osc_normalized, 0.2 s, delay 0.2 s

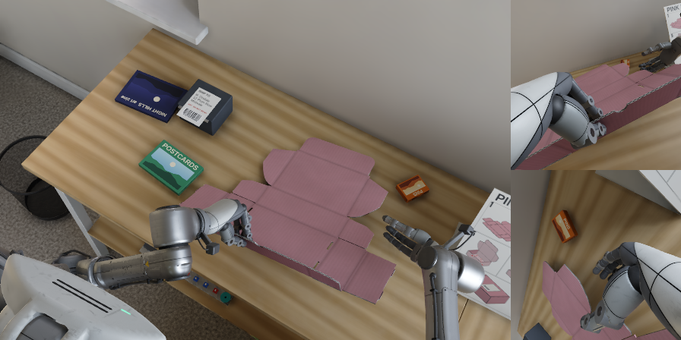R 723 -269 104, 23 96 -16, 33 -23 -92, 74, tips 11 6 134, 25 96 135, 6 96 135, -11 97 131. L 476 5 171, 6 -42 -90, -100 0 -7, 0, tips 16 -37 133, 24 -50 134, 8 -50 132, -11 -49 130. Base. Camera 57 -236 1323, 44 24 -87, 52 -86 3

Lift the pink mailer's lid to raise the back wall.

[0.024, -0.032, -0.031, 0.066, 0.235, -0.118, -0.43, 0.000, 0.000, 0.000, 0.000, 0.000, 0.000, 0.000, 0.000, 0.000, 0.000, 0.000, 0.000, 0.000, 0.000, 0.000, 0.000, 0.000, 0.000, 1.00, 0.000, 0.000, 0.000, 0.000, 0.000, 0.000, 0.000, 0.000, 0.000, 0.000, 0.000, 0.000, 0.000, 0.000, 0.000]
